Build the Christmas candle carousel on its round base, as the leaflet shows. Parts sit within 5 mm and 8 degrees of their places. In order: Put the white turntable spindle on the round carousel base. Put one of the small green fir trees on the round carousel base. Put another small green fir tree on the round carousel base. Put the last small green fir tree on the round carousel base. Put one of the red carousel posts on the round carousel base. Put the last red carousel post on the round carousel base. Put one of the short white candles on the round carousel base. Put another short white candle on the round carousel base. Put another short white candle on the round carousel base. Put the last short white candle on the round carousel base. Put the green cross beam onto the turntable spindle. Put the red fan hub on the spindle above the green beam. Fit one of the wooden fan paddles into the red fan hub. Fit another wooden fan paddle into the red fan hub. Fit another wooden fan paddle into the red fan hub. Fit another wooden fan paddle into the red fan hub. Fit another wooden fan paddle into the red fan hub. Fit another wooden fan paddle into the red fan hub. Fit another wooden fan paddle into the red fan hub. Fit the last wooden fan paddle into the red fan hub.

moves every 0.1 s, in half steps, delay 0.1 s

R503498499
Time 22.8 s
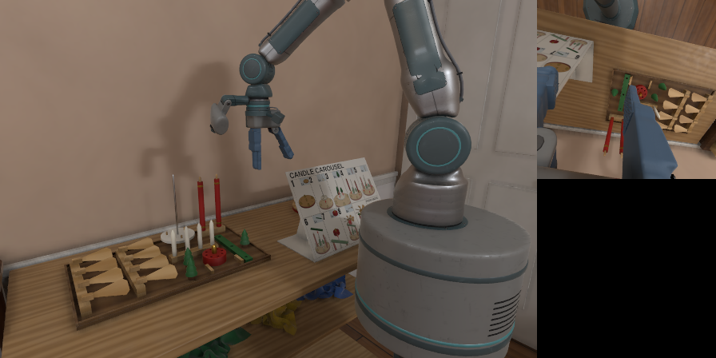C514 R494544467500600500414500449090e566424439

R503502499
R503512499e499516502
R503528499e500532500
R504542498e500546500
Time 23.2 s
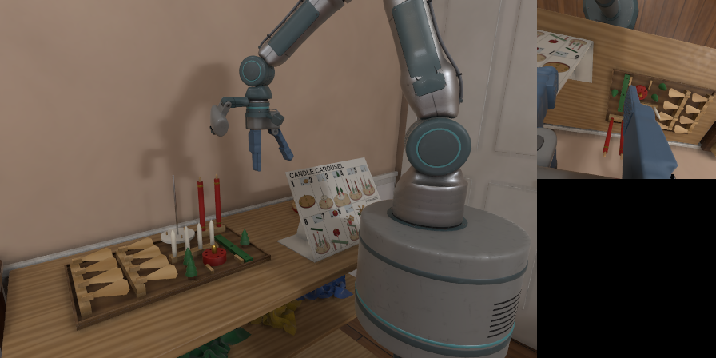C514 R494547467500600500414500449090e566427439

R503552499e495548501
R503554499e493548503
R503550499e496546502
R503542499e500544500
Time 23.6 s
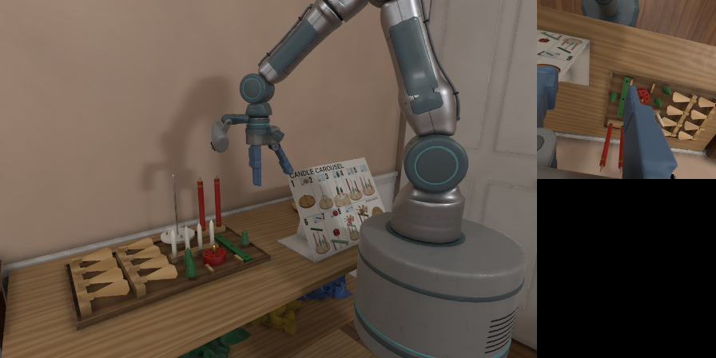C514 R494558467500600500414500449090e565437440

R503538499e500544500
R503540499e500544500
R503542499e499546502
R503544499e499546502
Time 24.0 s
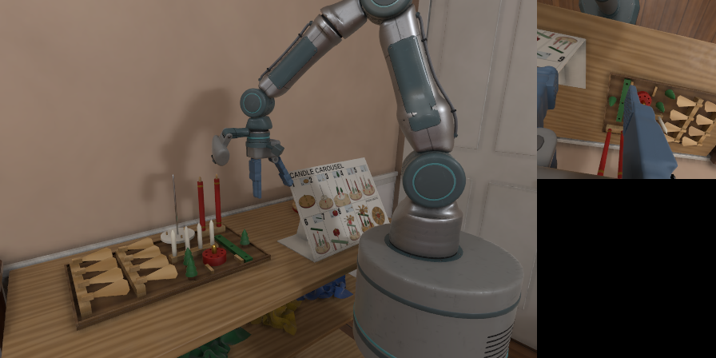C514 R494567467500600500414500449090e565446440

R503540499e500546500
R503536499e503544499
R503524499e507540497
R503510499
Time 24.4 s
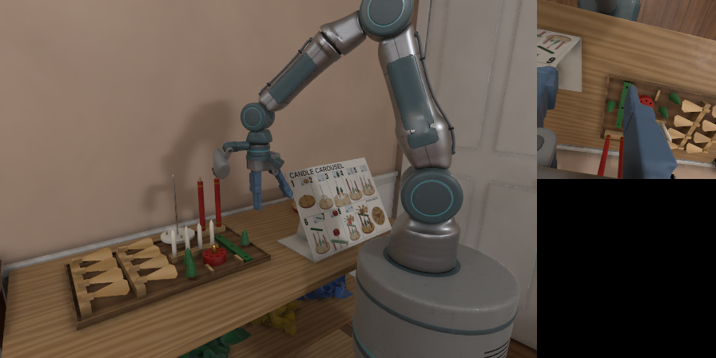C514 R494574467500600500414500449090e565455439

hold
hold
hold
hold
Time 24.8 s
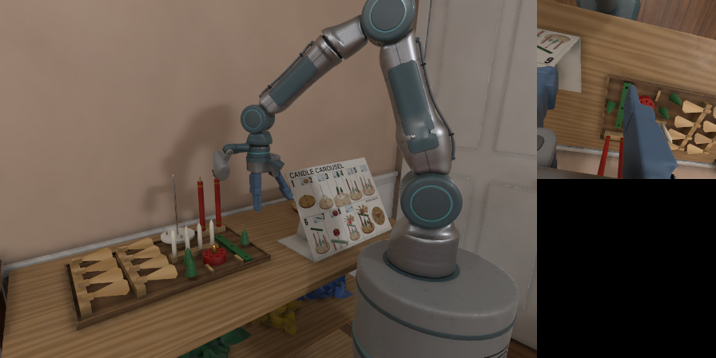C514 R494574467500600500414500449090e566455439

hold
R482484510503496502460
R456470523507490504460
R428458533509486505460
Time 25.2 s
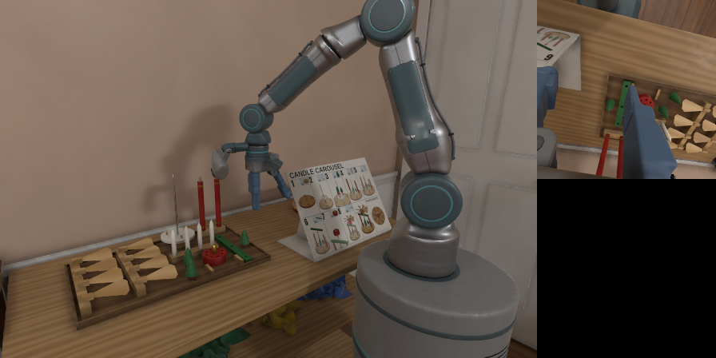C514 R490572469499600502416500446086e564456440

R415456540507486507460
R405456544509486508462
R403458546509486509500
R401462546508488506500
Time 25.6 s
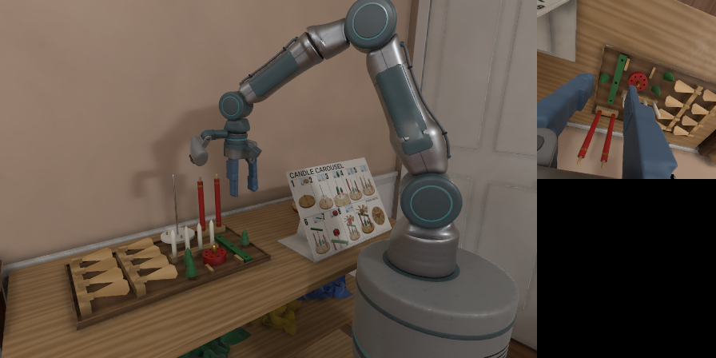C514 R471564477494600507421500438034e555460443

R400466546506490505500
R401468545506490505500
R400468546506490508500
R401470546506490508500
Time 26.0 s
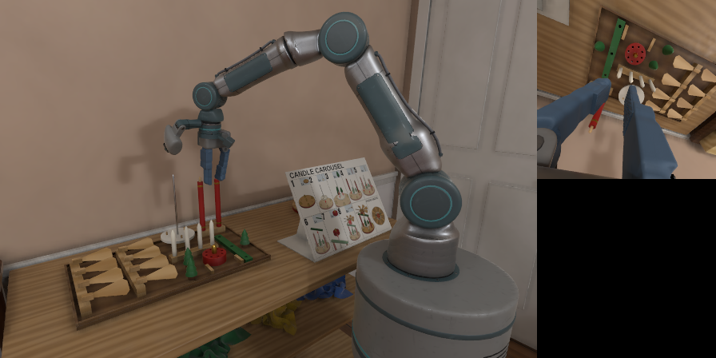C514 R450557487491599511426500433026e542467448

R399472545505492507500
R399474545506492505500
R405476544506492506500
R421478537504494507500
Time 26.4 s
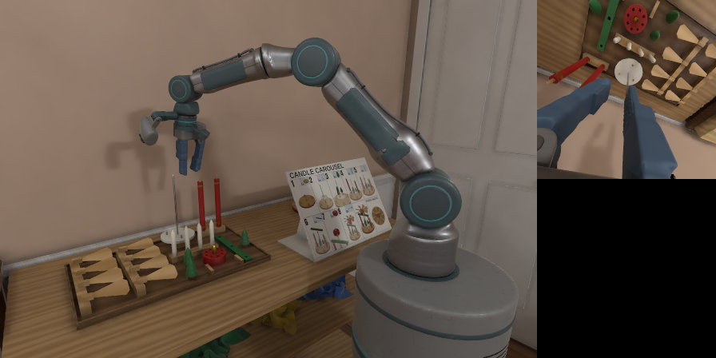C514 R430552496487598513430501429026e527481454

R440482527503496506500
R467488515
hold
hold
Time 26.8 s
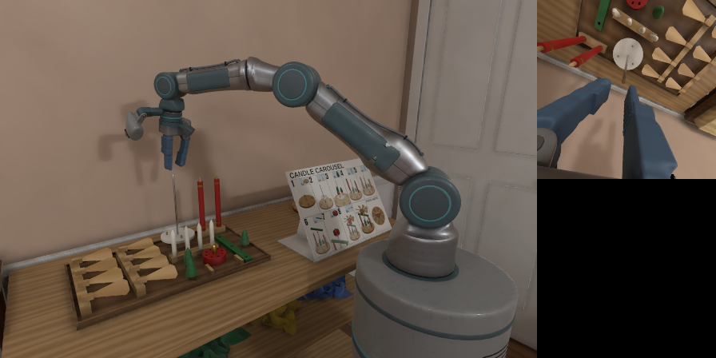C514 R421550500485598514431500427026e520489457

hold
hold
hold
R507496499
hold
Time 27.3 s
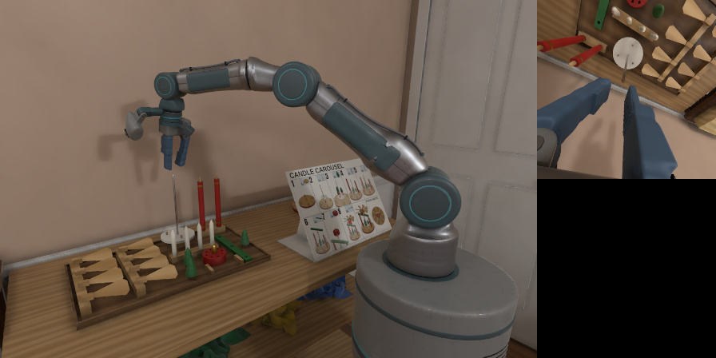C514 R422550500485598514431500427026e520489457

hold
hold
hold
R503520500501500501500
R504544502
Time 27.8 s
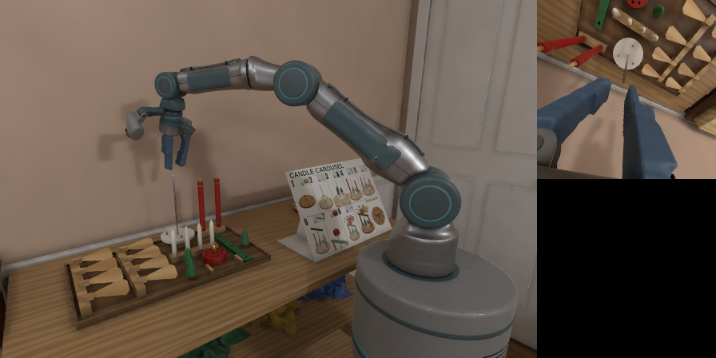C514 R422551500485598514431500427026e521488456

R504564502
R506564503501500501500
R506554503
R507538502
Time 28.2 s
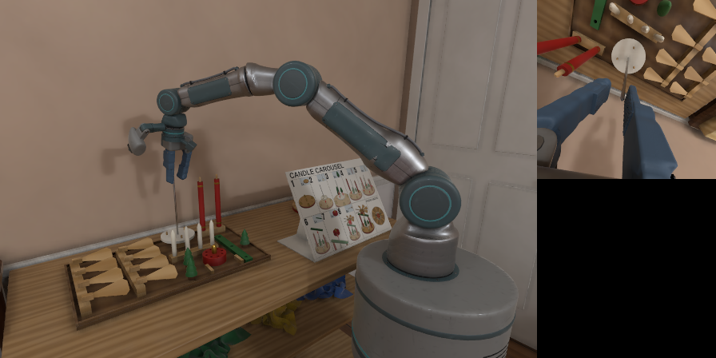C514 R422564501484598515431500427026e520489457

R506518500501500501500
hold
R504496499
hold
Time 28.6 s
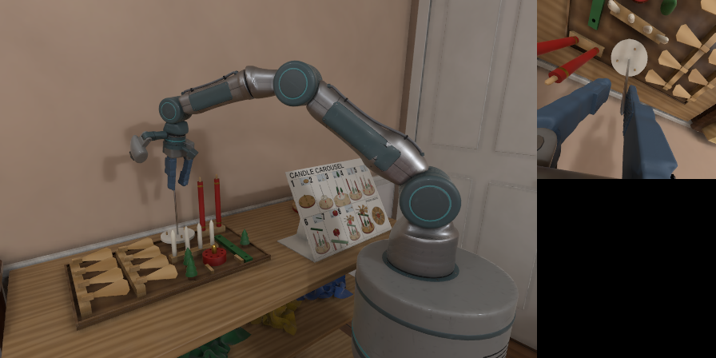C514 R422567501484597516431500427026e520488457

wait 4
R503494500
hold
hold
hold
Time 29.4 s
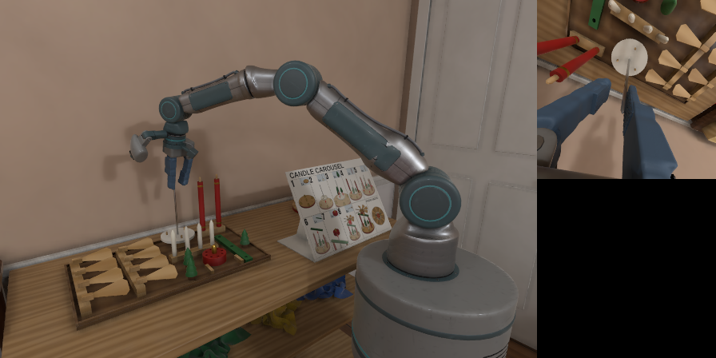C514 R422566501484597516431500427026e520488457

R504498499500500500474
hold
hold
hold
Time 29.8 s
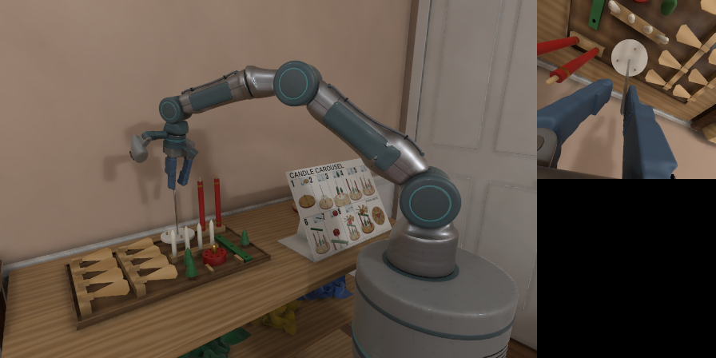C514 R422567501484597516431500427005e520488457

hold
hold
R501492499
R501470499
R504442499
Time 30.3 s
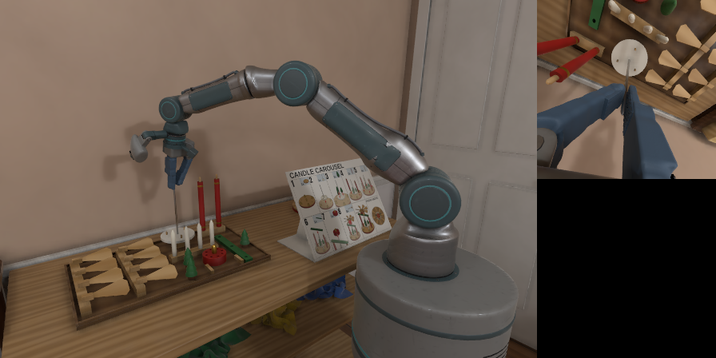C514 R422565501484597516431500427005e520488457

R510418499
R521408499500498500500
R548410502497496497500
R578422507496496496500
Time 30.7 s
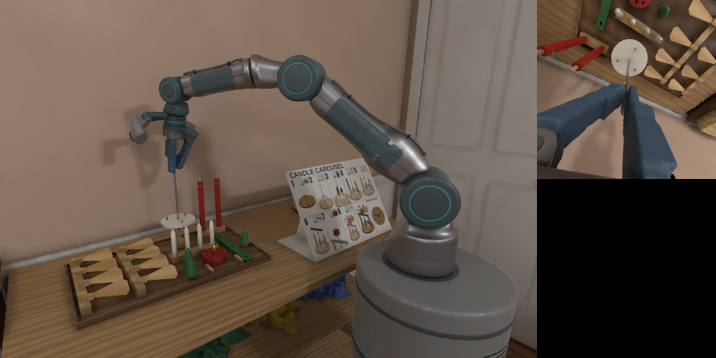C514 R426549501484598515432500426005e525483456

R606448512496496496500
R620476516496494496500
R622494523496494496500
R621500530496496495500
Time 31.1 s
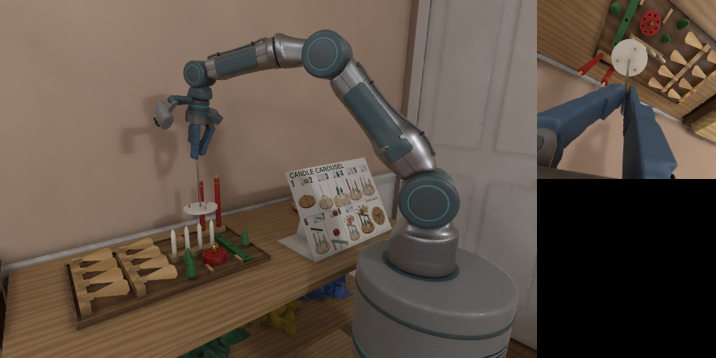C514 R448543504486598512435500424005e542469454

R619502538498500494500
R617502545498502494500
R612500552
R609500557497502497500
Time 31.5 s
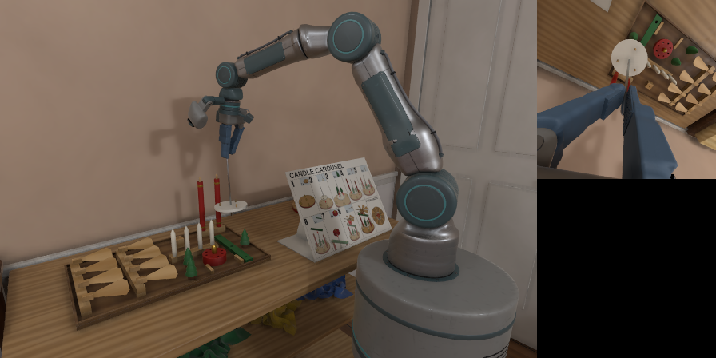C514 R471544513488599510435500424005e556462454

R609502562499504498500
R604502569500506497500
R600502572502508499500
R598504576501508499500
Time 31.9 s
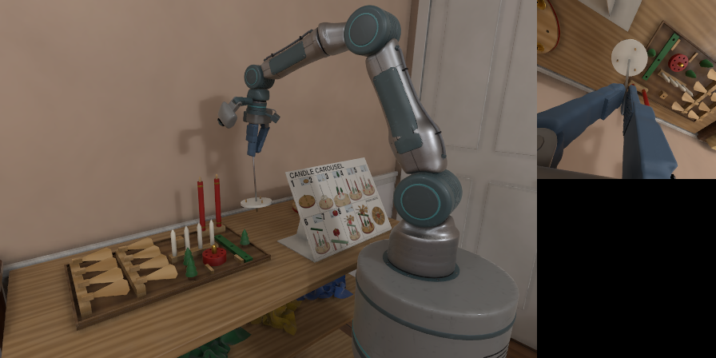C514 R491545526489599509433500426005e565459456

R596504581501510499500
R592504583501510499500
R587502586503510500500
R585502587503512500500
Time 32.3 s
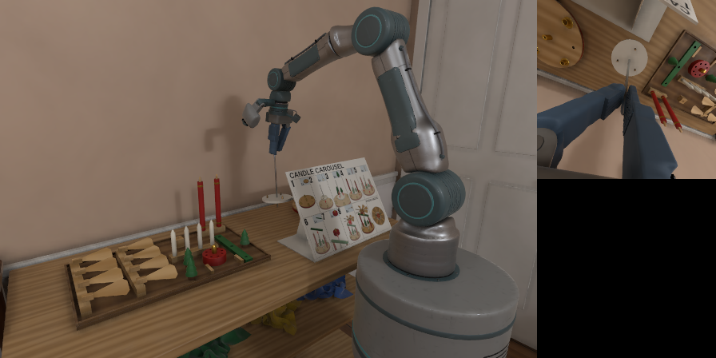C514 R510546543489599510428500431005e570459462

R584504589504512501500
R582506591503512503500
R578504593503514503500
R576504596504514501500
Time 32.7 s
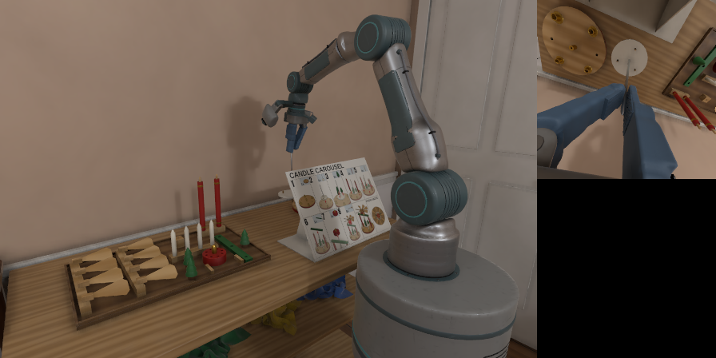C514 R526547561489599513422499437005e574462470

R575506595504512501500
R576508595504512501500
R576508593504510501500
R577508593504508501500
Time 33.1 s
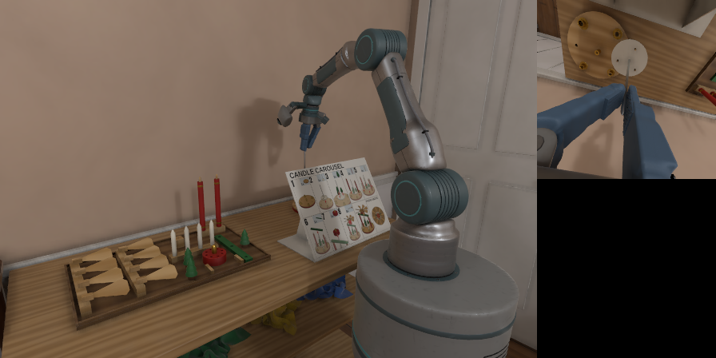C514 R541549581489598515417499444005e577468482

R577510590504506501500
R574512585503506499500
R557520563503504499500
R536524540
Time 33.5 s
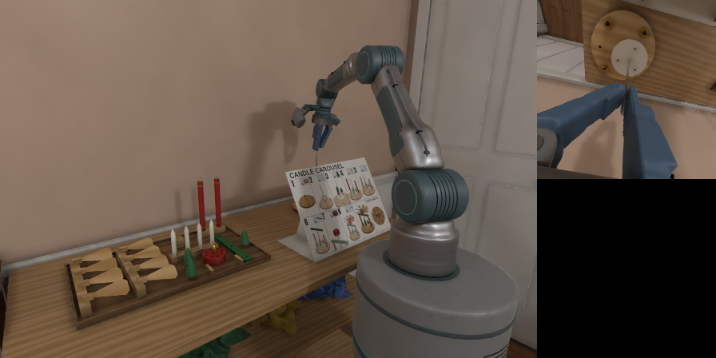C514 R556553598489598517416500447005e581476495

R517518515503502499500
R503504502
hold
hold
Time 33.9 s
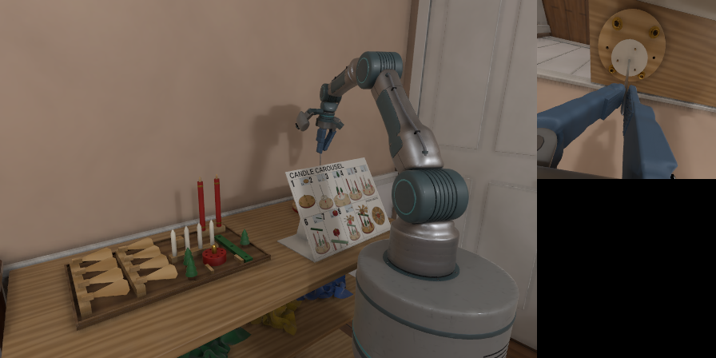C514 R558555600489598518415500447005e582478496

hold
hold
hold
R496496495
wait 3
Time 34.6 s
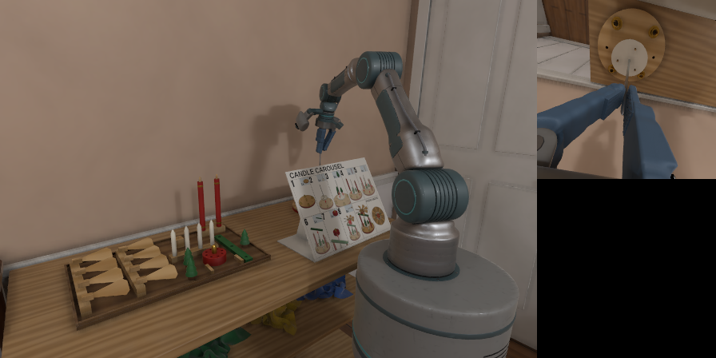C514 R557555600489598518415500447005e581478496

R500502493
R502506489
R502506489
R503502492
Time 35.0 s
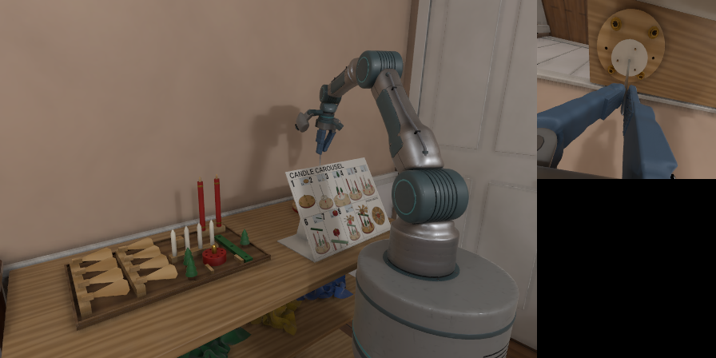C514 R558557599489598518415500447005e582477495

R500502496
R499504497
R499508497
R499510497
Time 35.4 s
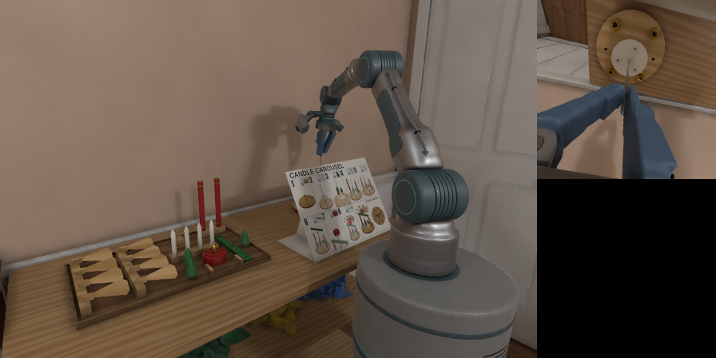C514 R558558599489598518415500447005e582477496

R499516497
R499522497
R500526496
R500524496
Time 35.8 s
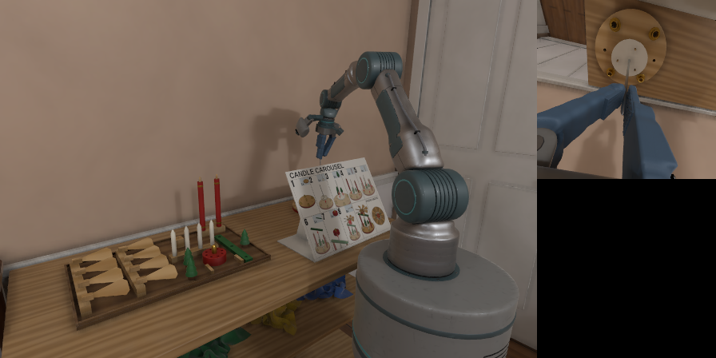C514 R558563599489598518415500447005e581478497

R499514494
hold
R499500497
hold
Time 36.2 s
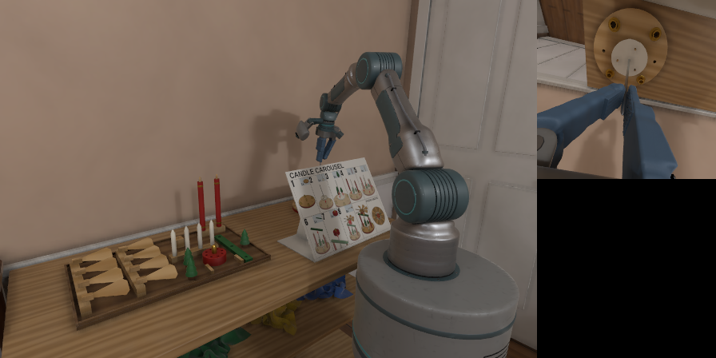C514 R558565599489598518415500447005e581478497

hold
R499500497500500500538
hold
hold
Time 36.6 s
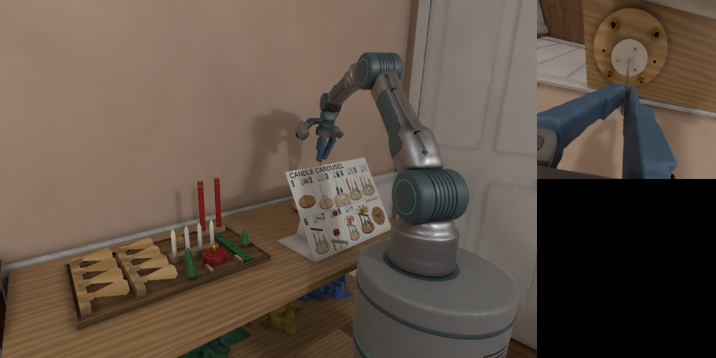C514 R558565599489598518415500447013e581478497

hold
hold
hold
R499484494
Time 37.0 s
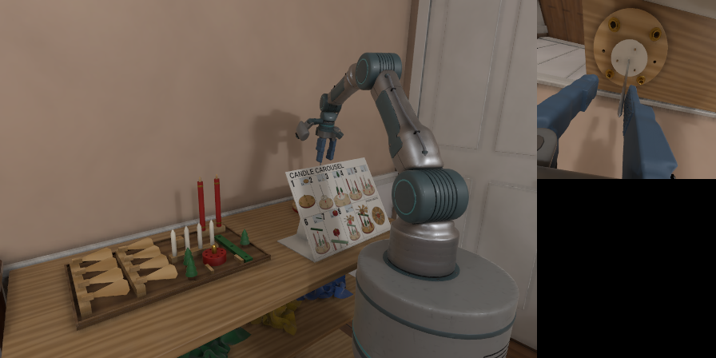C514 R558565599489598518415500447044e581478497

R497462493
R498432492
R499408490
R490410478500506500500
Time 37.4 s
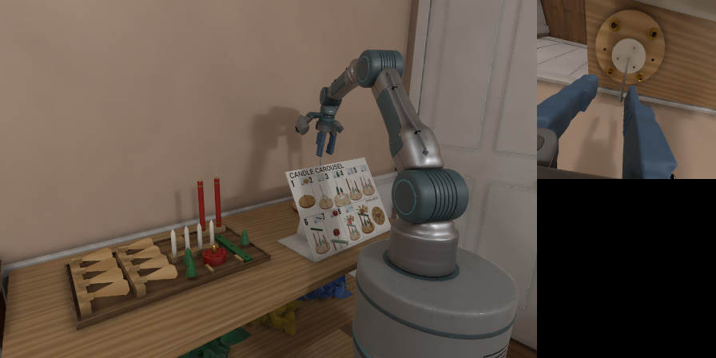C514 R558554598489598518415500447044e582476494

R470432453502514501500
R446468430502524501500
R430498417502532501500
R422518411504536502500
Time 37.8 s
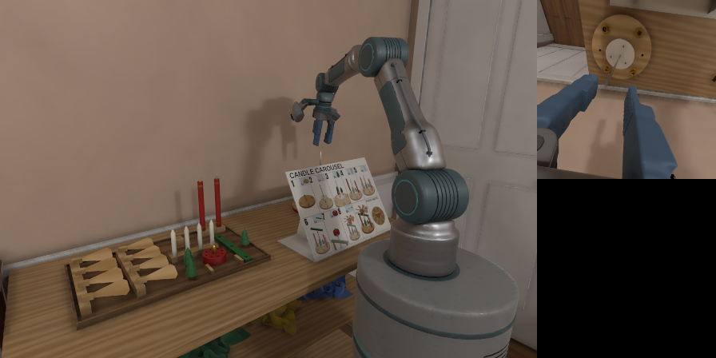C514 R549546587491597521408500461044e579468483

R421526410504536502500
R422526409504534501500
R422526409502534501500
R422526409503536503500
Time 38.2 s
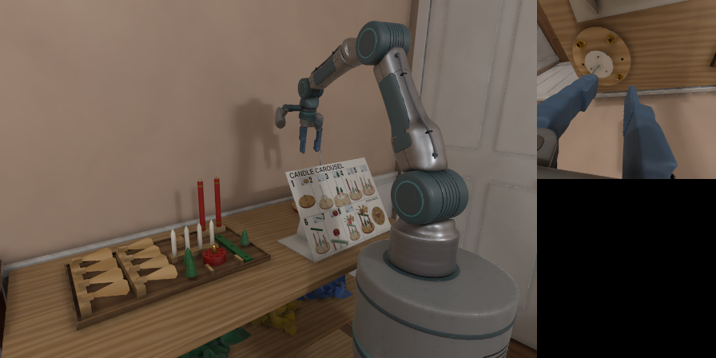C514 R533552569497597525401501484044e574462471

R424526408504536503500
R425526408504536502500
R423526410502536500500
R423526411502536500500
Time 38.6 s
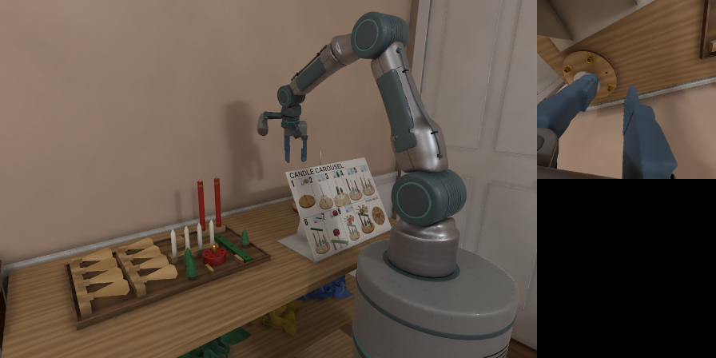C514 R517558551503596528400500510044e568460463

R425526411502536500500
R425526410502536502500
R425526410502536502500
R426528409504536499500
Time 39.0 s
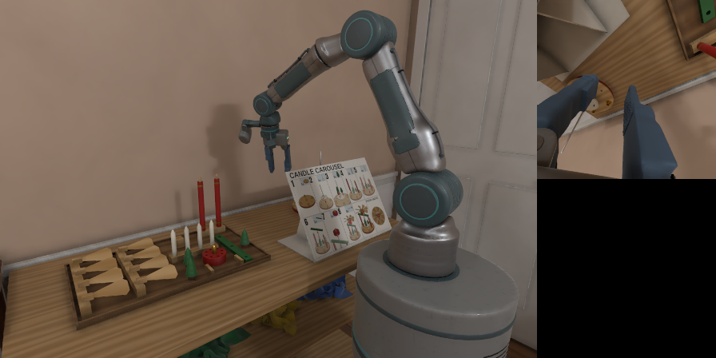C514 R502563534510595529406500534044e560462458

R427530410504536499500
R428536414502534499500
R433548417502532499500
R440566426502530499500
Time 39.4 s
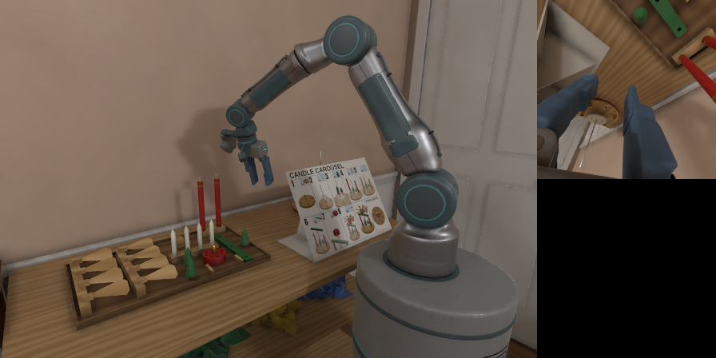C514 R487571516518594528417500556044e547466456

R451584437502524499500
R463598453501518502500
R475606466501514502500
R488598476
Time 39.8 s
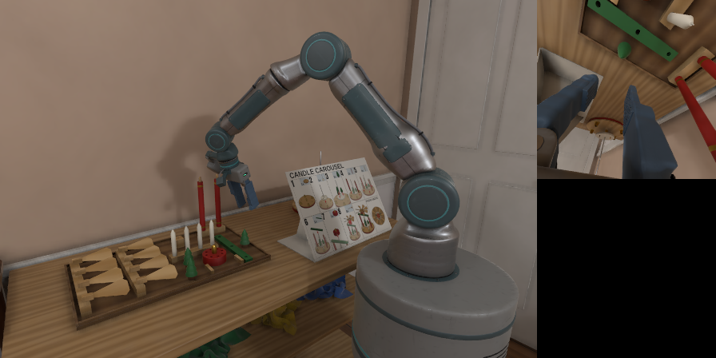C514 R478590506523594526426499567044e534476456

R496582487499504501500
R500552494
R501524499
hold
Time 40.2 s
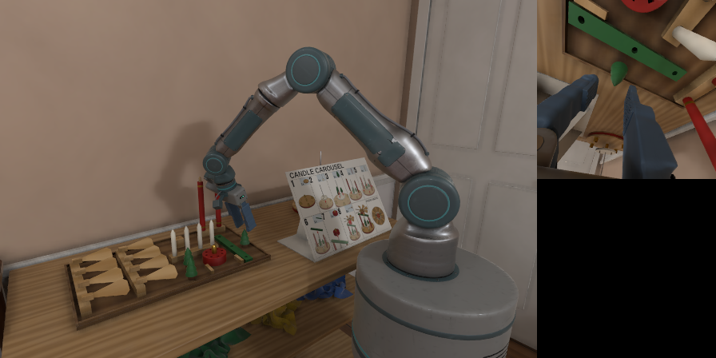C514 R477603505523594525427500568044e528481458

R503496500
hold
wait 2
R504496502
hold
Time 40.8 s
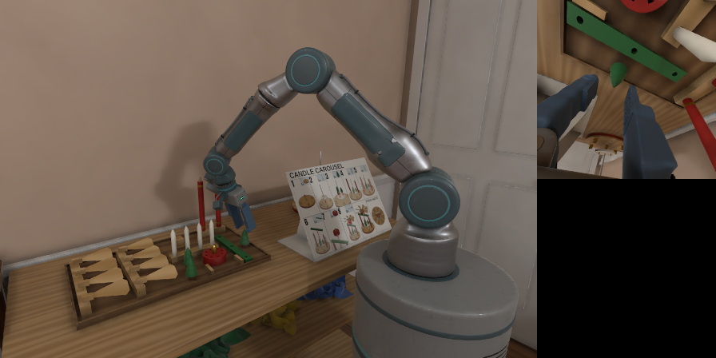C514 R477603505523594525427499568044e528481458

hold
hold
R504516499
R504536499
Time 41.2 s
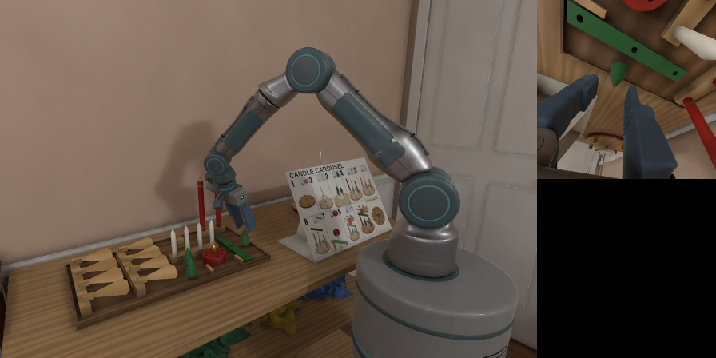C514 R477603505523594525427499568044e528481458

R506552497501500499500
R504550496
R506542495
R504528496500500500500
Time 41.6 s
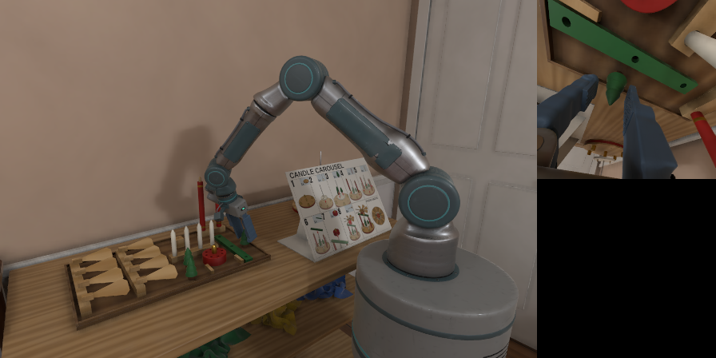C514 R477614504524594526427499568044e523486460

R506514497
hold
hold
R501496499
